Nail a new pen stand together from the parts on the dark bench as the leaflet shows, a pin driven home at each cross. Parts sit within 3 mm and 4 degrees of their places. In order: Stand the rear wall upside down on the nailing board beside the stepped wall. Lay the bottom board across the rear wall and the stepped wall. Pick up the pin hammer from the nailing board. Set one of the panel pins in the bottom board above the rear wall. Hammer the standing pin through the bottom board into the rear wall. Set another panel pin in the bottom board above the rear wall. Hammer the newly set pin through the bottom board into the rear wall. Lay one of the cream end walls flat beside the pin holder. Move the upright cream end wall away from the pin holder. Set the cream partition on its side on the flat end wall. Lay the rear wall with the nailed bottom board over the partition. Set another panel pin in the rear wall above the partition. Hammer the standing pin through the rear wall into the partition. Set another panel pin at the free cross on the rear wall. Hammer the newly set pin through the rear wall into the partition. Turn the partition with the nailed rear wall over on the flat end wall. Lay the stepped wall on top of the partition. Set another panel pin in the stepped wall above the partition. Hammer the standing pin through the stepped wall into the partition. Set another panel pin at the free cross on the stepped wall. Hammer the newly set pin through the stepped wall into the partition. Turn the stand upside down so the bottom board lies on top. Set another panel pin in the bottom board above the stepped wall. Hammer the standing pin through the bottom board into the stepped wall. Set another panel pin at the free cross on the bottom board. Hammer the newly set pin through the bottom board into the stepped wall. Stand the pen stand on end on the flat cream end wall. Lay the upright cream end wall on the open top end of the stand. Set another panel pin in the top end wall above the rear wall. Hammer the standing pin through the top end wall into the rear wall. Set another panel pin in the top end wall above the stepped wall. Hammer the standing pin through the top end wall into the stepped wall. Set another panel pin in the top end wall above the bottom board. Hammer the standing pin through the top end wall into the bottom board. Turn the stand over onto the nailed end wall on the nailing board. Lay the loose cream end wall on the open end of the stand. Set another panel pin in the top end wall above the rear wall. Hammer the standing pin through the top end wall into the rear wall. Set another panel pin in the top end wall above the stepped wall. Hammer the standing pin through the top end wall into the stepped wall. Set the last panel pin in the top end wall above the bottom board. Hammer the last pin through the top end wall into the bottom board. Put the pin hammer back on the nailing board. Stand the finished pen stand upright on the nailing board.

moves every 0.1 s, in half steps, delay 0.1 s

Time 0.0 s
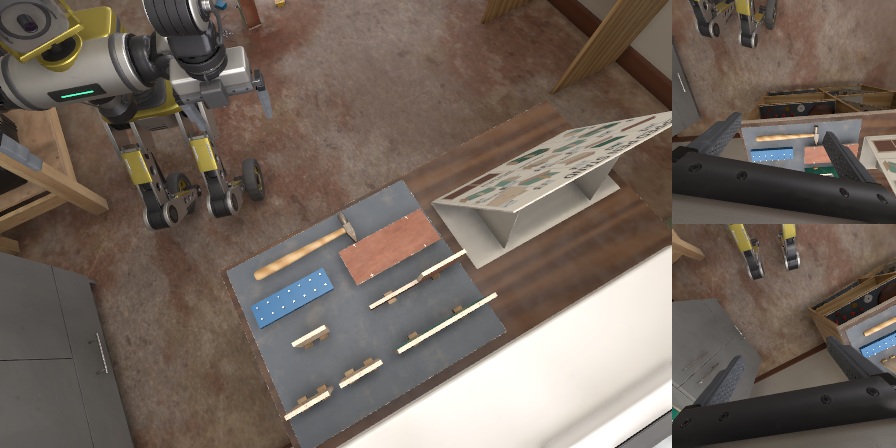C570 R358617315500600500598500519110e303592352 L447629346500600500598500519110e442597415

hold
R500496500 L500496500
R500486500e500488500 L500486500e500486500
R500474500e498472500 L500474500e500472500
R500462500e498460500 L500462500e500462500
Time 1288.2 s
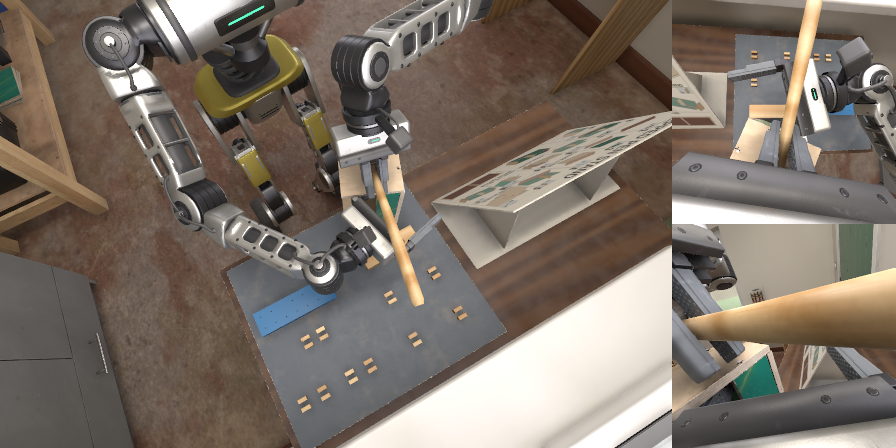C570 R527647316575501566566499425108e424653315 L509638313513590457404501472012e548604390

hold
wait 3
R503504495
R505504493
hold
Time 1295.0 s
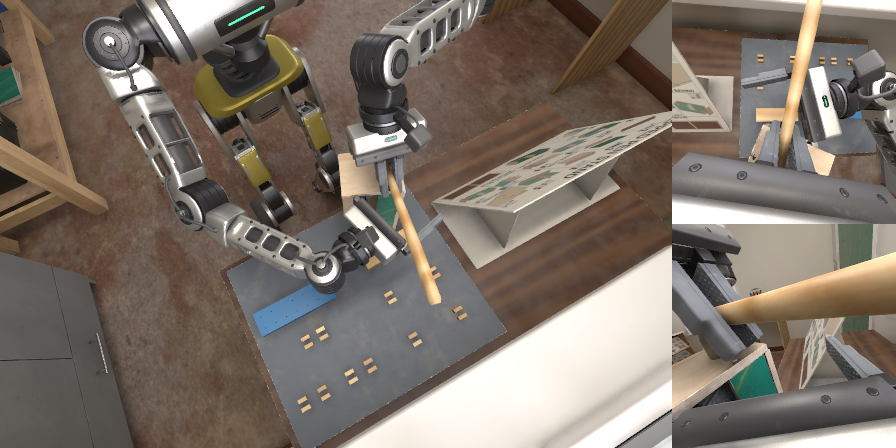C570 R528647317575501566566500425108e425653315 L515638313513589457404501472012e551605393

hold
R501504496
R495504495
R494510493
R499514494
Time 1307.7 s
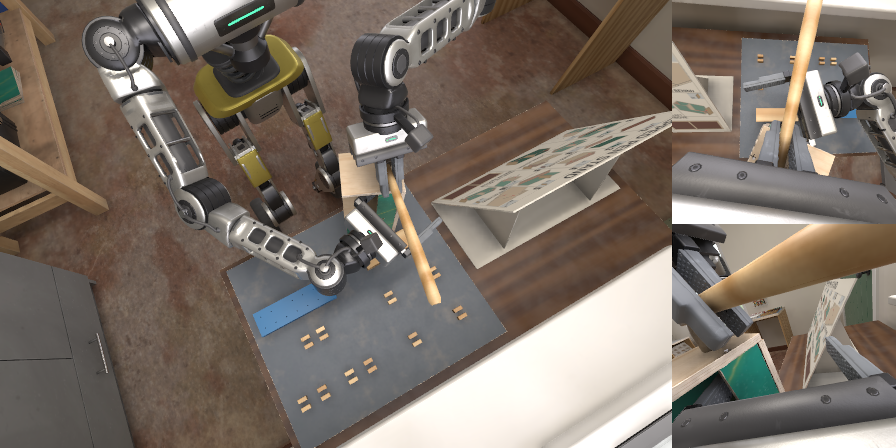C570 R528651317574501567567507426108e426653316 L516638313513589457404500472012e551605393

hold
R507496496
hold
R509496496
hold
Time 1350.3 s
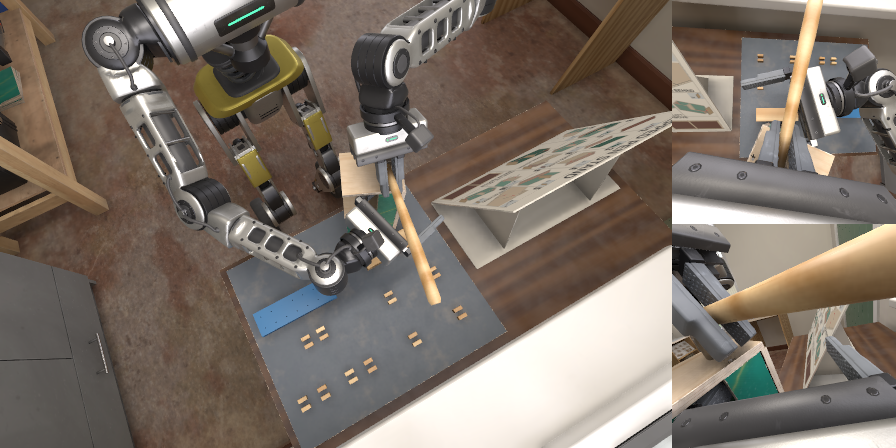C570 R529648317574502567567506426109e426652315 L516638314513590457404500472012e551605393

hold
hold
R510494498
hold
R512494498
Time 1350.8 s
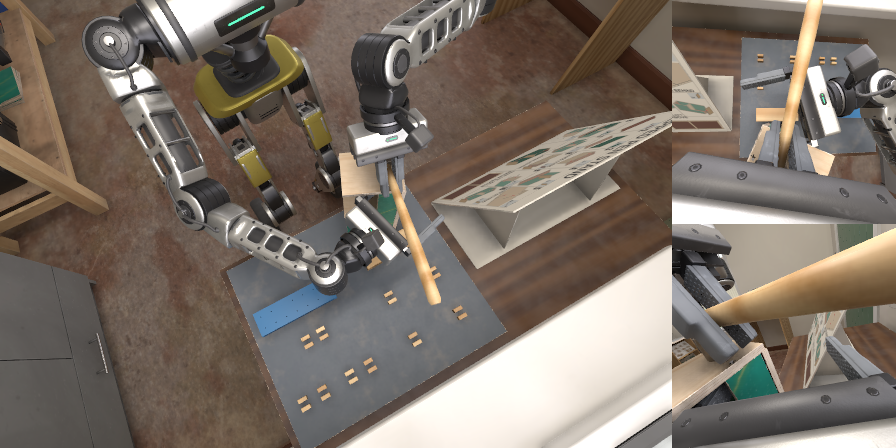C570 R529647317574502567567506426109e426652315 L516638314513590457404500472012e551605393

hold
hold
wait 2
R505502497
R502502498
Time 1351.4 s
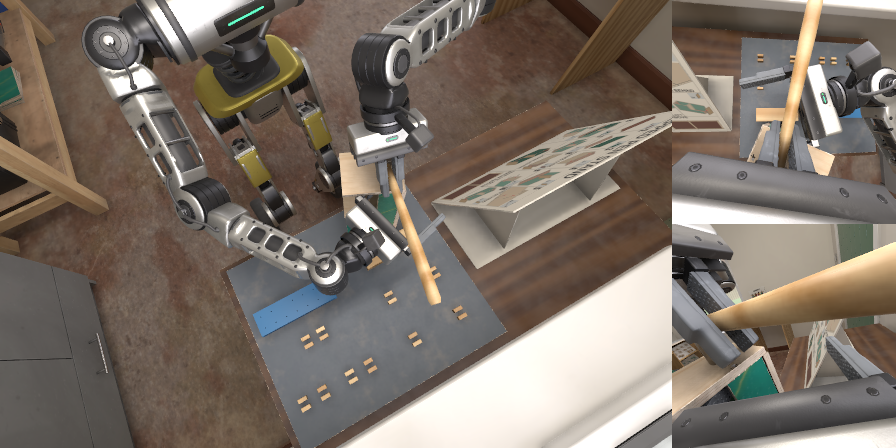C570 R529647317574502567567507426109e426652315 L516638314512590457404500472012e551605393

R499504496
R497504496
R499504494
R500502492
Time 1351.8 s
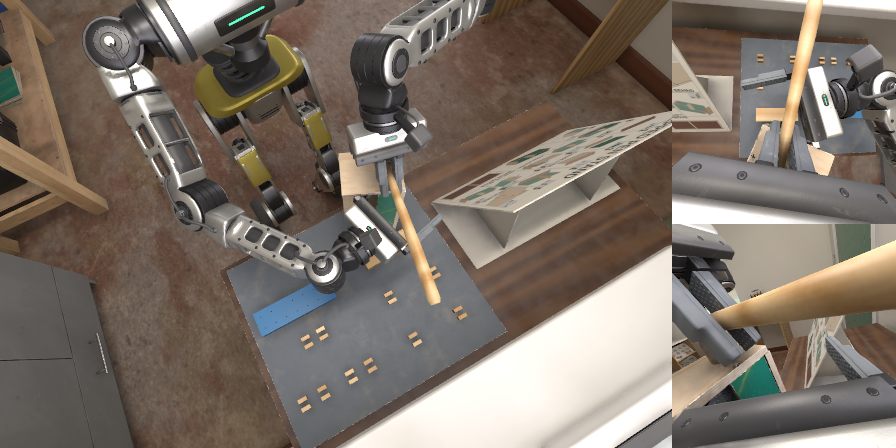C570 R528647317575502566566507425108e425653315 L515638314513589457404500472012e551605393

R505502493
R507502496
R510502498
R510502498
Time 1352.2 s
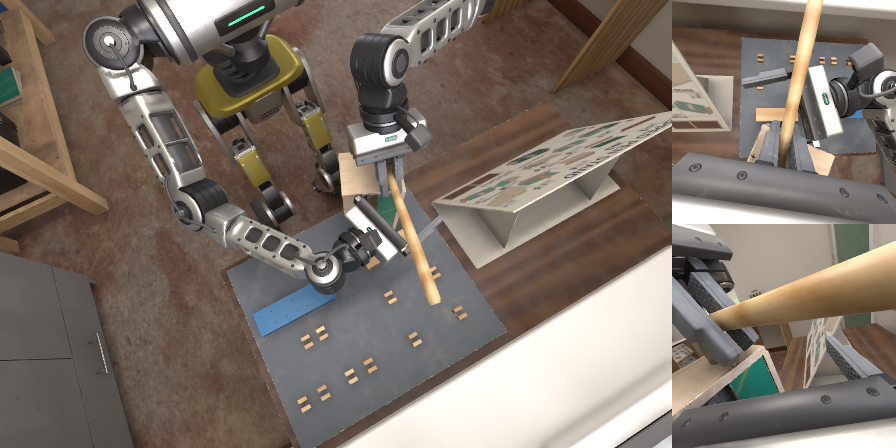C570 R528647316575502566566507425108e425653315 L515638314513589457404500472012e551605393

hold
hold
R504502497
R497502496
R498504498
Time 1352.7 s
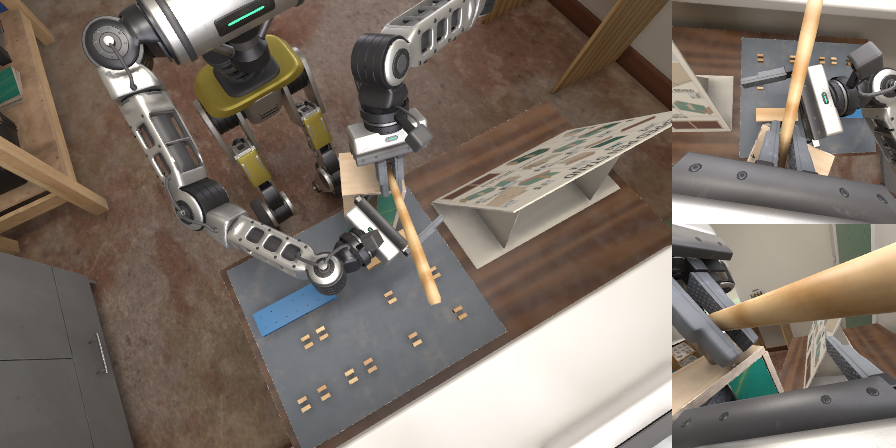C570 R528647316575502567566507426108e425652315 L516638314513589457404500472012e551605393

hold
R504502499
R506502499
R510502498
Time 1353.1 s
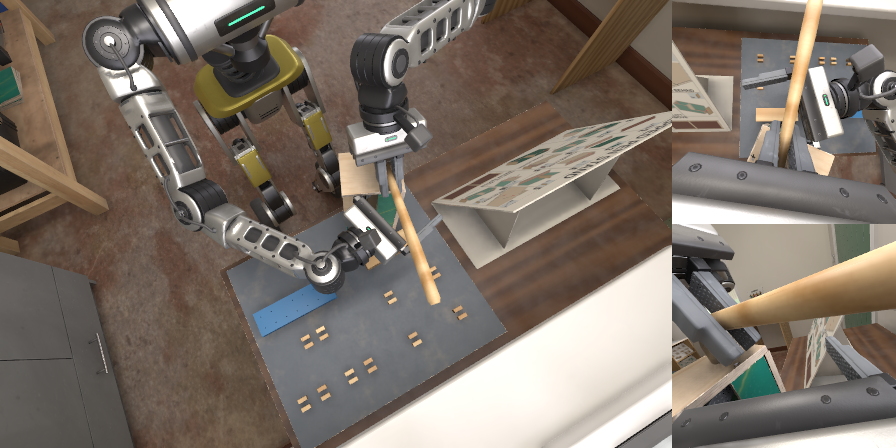C570 R528647317575502566566507425108e424653315 L515638314513589457404500472012e551605393

R510502498
hold
hold
R503502495
R497504496
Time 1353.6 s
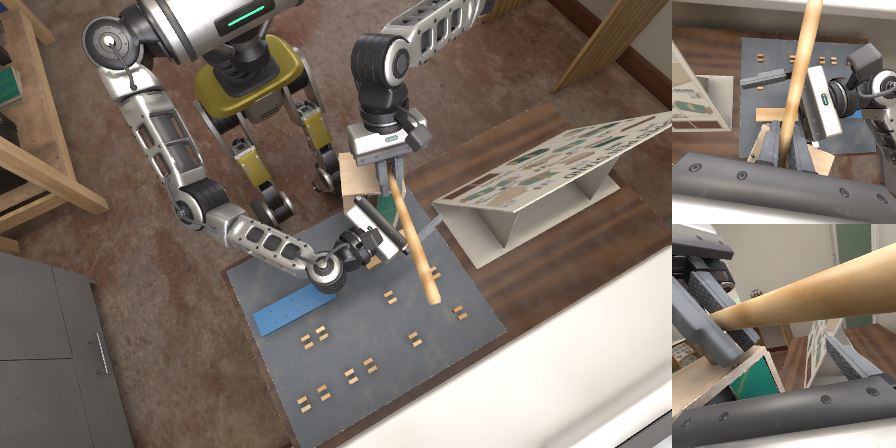C570 R528647317575502567566507426108e425652315 L516638314513589457404500472012e551605393

R497504495
hold
R505502495
R507502496
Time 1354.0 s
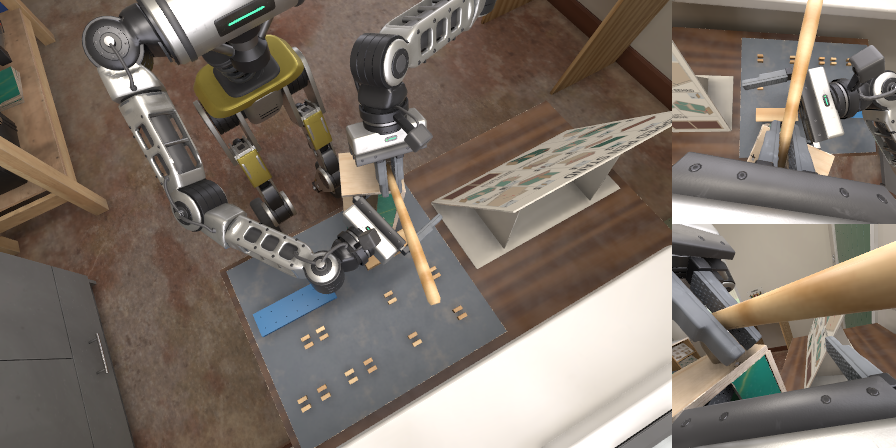C570 R528647317575502566566507425108e424653315 L515638314513589457404500472012e551605393

R509502496
R509502496
hold
R507504496
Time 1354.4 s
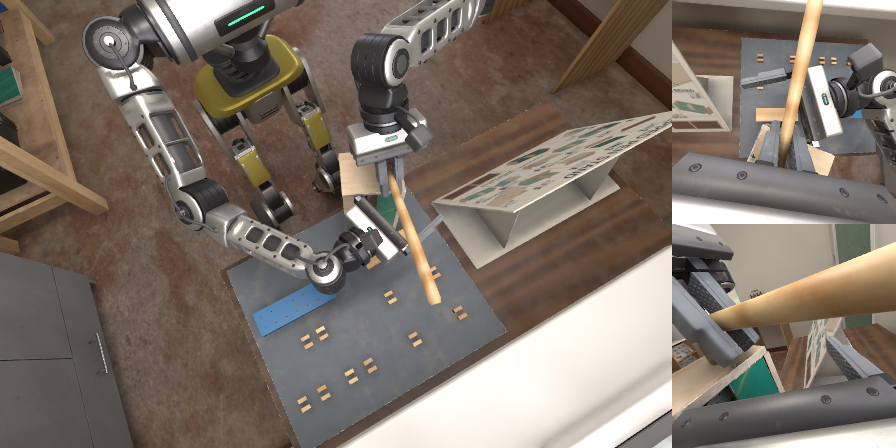C570 R528647316575501567566507425108e425652315 L516638314513589457404500472012e551605393

R507504496
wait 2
R501504496
R497504496
R497508496
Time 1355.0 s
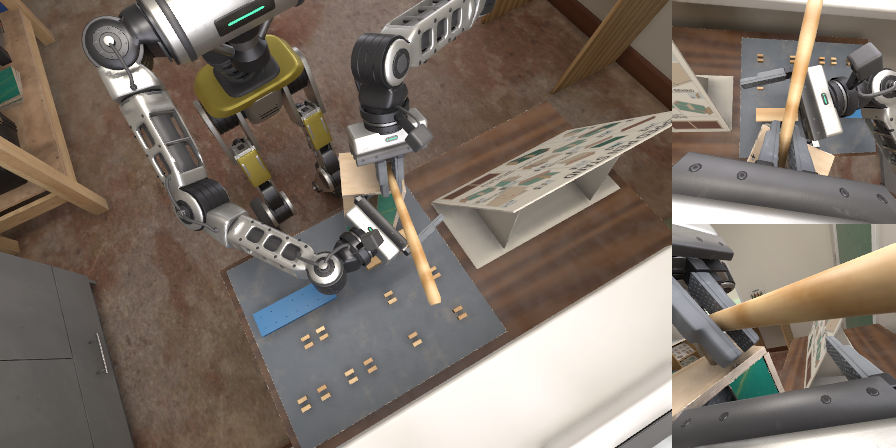C570 R528647317574501567567507426108e425652315 L516638314513589457404500472012e551605393

R499512496
R501516496
R503514495
R505510497
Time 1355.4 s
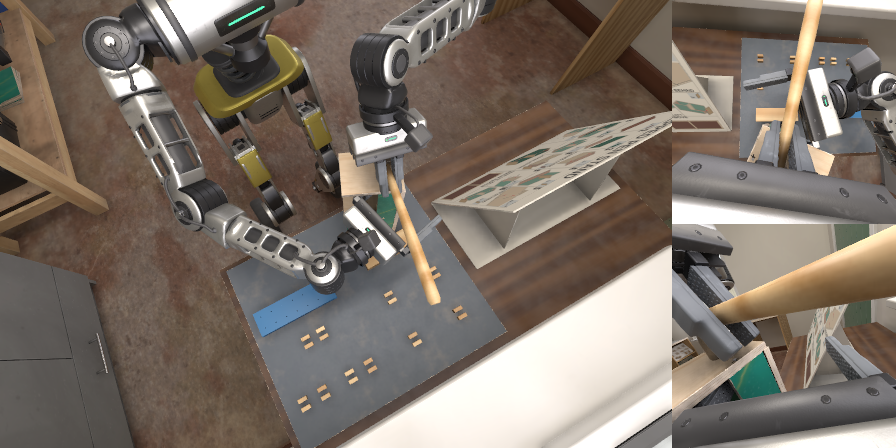C570 R528648316575502566566507425108e424653315 L515638314513589457404500472012e551605393

R508504498
R508502498
R509502496
hold
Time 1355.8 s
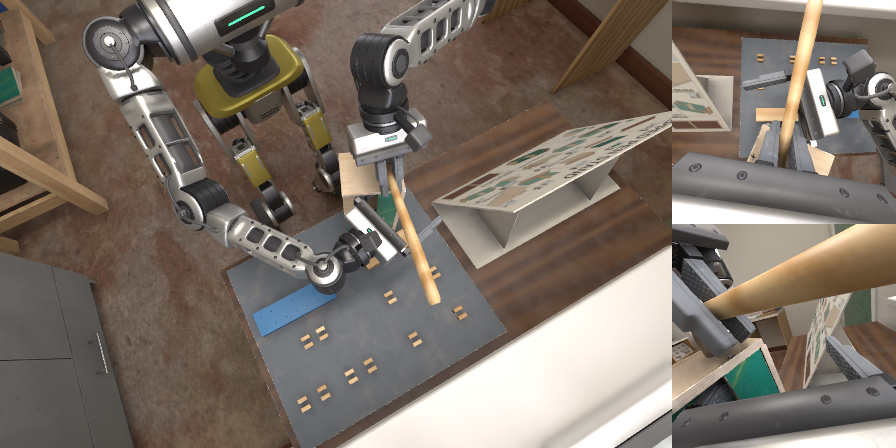C570 R528649317575502566566507425108e425653316 L515638314513589457404500472012e551605393

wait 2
R507502496
R510502498 L497548496
R512502498 L495548497
R514500497
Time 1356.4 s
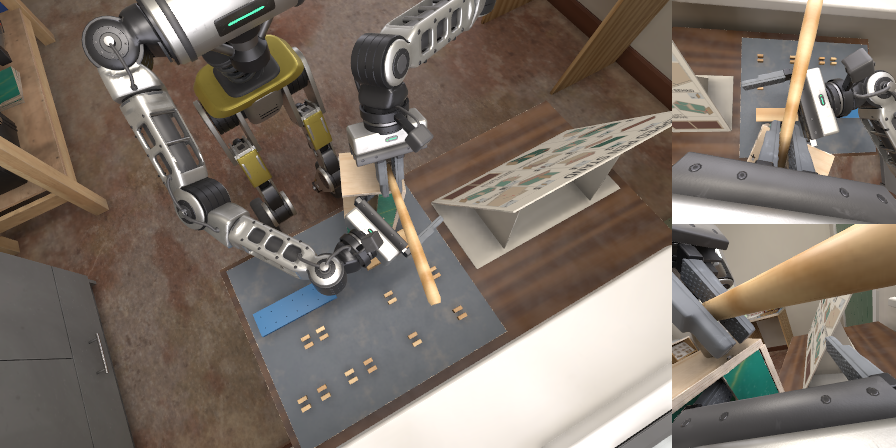C570 R529649317574502567567507426109e426653316 L516638314513589457404500472012e551605393

hold
R516500497
hold
hold
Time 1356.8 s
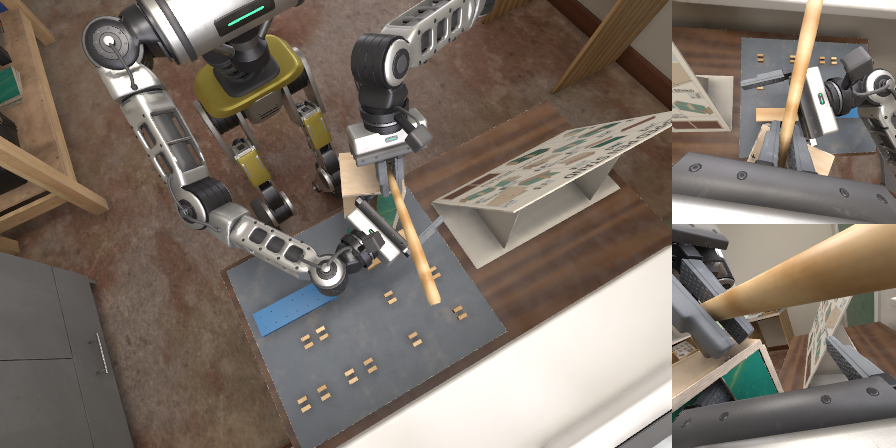C570 R529649317573502568568506427109e427652316 L516638314513590457404500472012e551605393

R514498497
R514496497
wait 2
R514494497
hold
R514492497
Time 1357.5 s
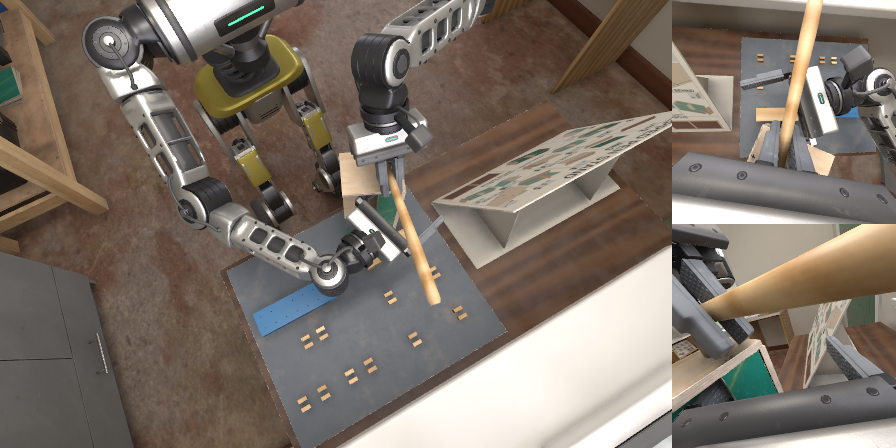C570 R529649317573502568568506427109e427652316 L516638314513590457404500472012e551605393

hold
R514494497
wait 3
R514492497
hold
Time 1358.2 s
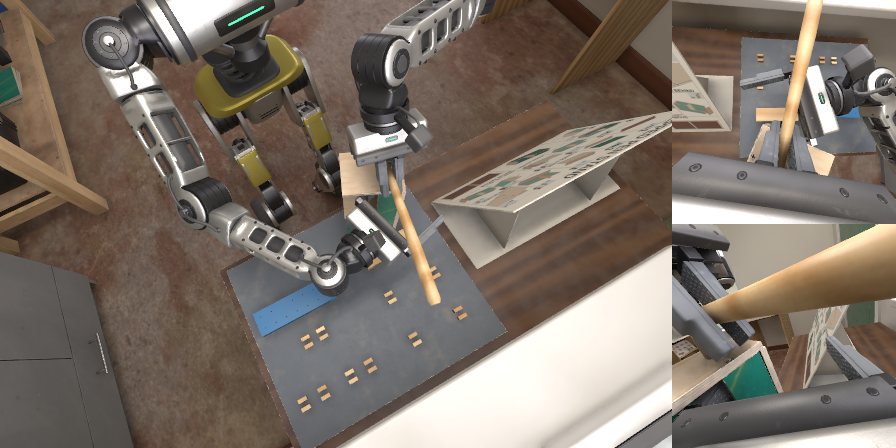C570 R529649317573502568568506427109e427652315 L516638314513590457404500472012e551605393

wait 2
R514494497
R514492497
hold
R514492497
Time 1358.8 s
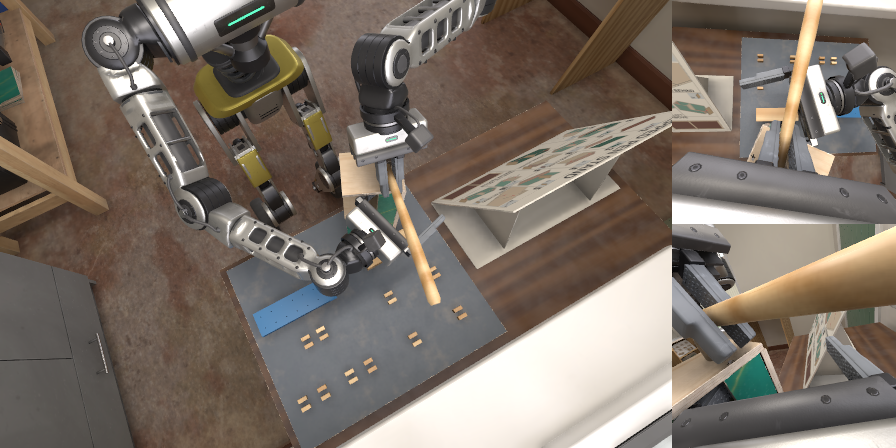C570 R529648317573503568568506427109e427651315 L516638314513590457404500472012e551605393

hold
hold
R514492497
R514490497
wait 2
R514488497
R514486497
hold
R514486499
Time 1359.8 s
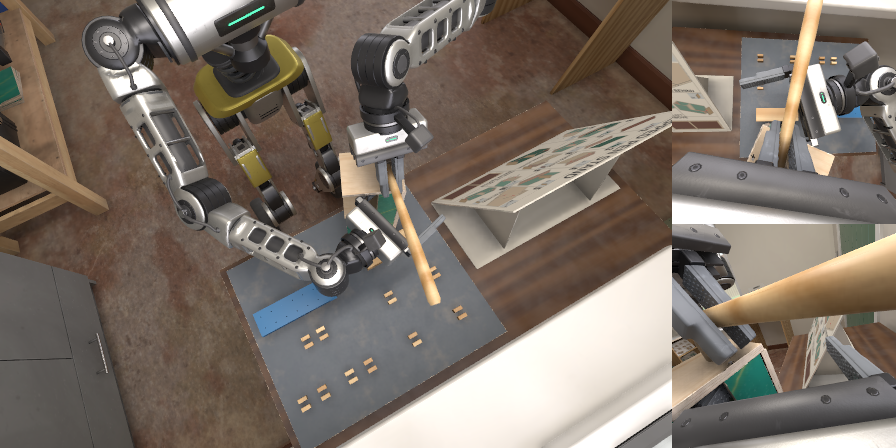C570 R529648316573503568568505427109e427651315 L516638313513590457404500472012e551605393

hold
hold
hold
R509502496
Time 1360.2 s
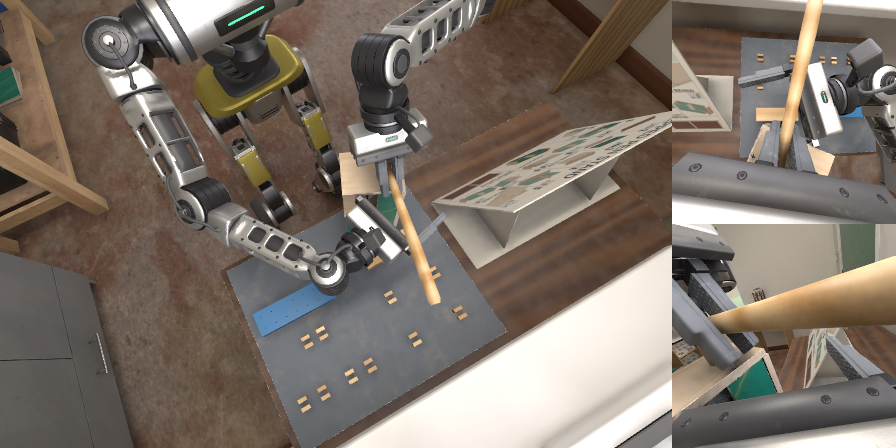C570 R529646317573502568568505427109e427651315 L516638314512590457404500472012e551605393

R505506497
R503510495 L497548496
R499512494 L499548496
R494512491
